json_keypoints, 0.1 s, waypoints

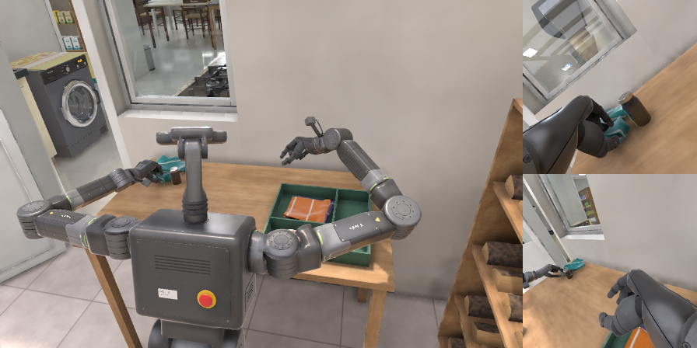R 533 -161 971, -21 74 -64, 96 28 0, 17, tips 15 24 124, 15 70 125, 7 43 74, -10 40 66, -21 39 59. L 622 396 800, 55 -10 -83, -81 15 -56, 8, tips 15 -30 124, 15 -63 126, 6 -44 74, -10 -40 66, -21 -39 59. Base. Camera -551 -347 1605, 82 21 -53, 20 -98 -6
{"right": {"points": [558.3, -250.0, 1048.0, 514.8, -166.6, 971.2, 550.6, -156.3, 971.2], "thumb": [15.1, 24.1, 123.9], "index": [14.9, 69.6, 125.2], "middle": [6.5, 43.2, 74.1], "ring": [-9.7, 40.3, 65.8], "little": [-21.4, 39.1, 59.4]}, "left": {"points": [556.2, 408.0, 899.3, 611.0, 398.0, 792.1, 633.8, 393.9, 807.8], "thumb": [14.6, -30.4, 124.4], "index": [15.5, -63.1, 125.5], "middle": [6.2, -43.6, 74.1], "ring": [-10.0, -40.1, 65.8], "little": [-21.4, -39.2, 59.4]}, "base": [0.0, 0.0, 0.000]}

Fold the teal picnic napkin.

{"right": {"points": [558.4, -249.8, 1048.1, 514.8, -166.6, 971.3, 550.3, -156.2, 971.3], "thumb": [15.2, 23.9, 123.9], "index": [15.5, 69.7, 125.2], "middle": [6.5, 43.1, 74.1], "ring": [-9.7, 40.4, 65.9], "little": [-20.8, 38.9, 59.1]}, "left": {"points": [559.0, 407.7, 895.0, 614.2, 397.8, 788.1, 636.4, 393.8, 803.4], "thumb": [14.6, -30.2, 124.4], "index": [15.1, -62.8, 125.7], "middle": [5.9, -43.6, 73.2], "ring": [-10.4, -40.0, 65.9], "little": [-21.1, -39.2, 59.5]}, "base": [-0.8, 0.0, 0.000]}
